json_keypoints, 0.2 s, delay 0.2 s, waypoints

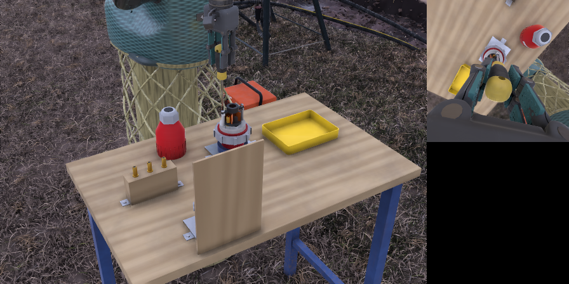R 610 -200 319, 0 0 -100, -97 -22 0, 31. Base. Camera 1723 -943 913, -71 45 -54, 55 84 -2
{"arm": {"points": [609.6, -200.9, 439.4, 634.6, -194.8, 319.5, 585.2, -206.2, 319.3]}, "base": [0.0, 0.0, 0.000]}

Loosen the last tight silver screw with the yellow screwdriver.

{"arm": {"points": [610.3, -201.1, 433.5, 630.1, -193.7, 313.6, 591.0, -207.6, 313.5]}, "base": [0.3, 0.0, 0.000]}
